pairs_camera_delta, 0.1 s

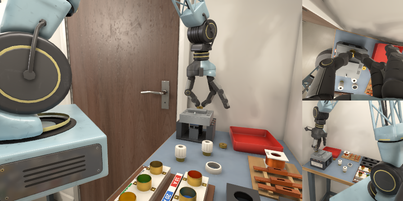R 210 6 712, 7 95 31, 97 1 -26, 3, tips 0 -12 175, 30 101 174, 0 14 178, -30 101 174. Camera 264, 0 -99 -17

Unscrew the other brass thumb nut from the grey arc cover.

position x=+1 y=+3 z=+0 rotation rx=+4.0 ry=-12.7 rz=-2.7 grip=-3 thumb thumb_x=+0 thumb_y=+3 thumb_z=-2 index index_x=+0 index_y=+6 index_z=-4 middle middle_x=+0 middle_y=-9 middle_z=-4 ring ring_x=+0 ring_y=+6 ring_z=-4
